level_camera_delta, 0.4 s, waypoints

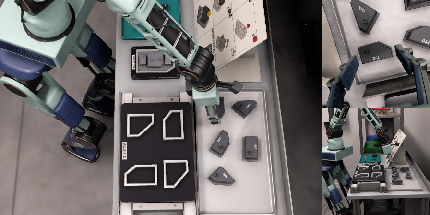R 155 1184 461, 27 96 1, 0 0 -100, 80. Camera 1229, 0 93 36, 100 0 0

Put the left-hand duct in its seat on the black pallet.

R500500500500500500475
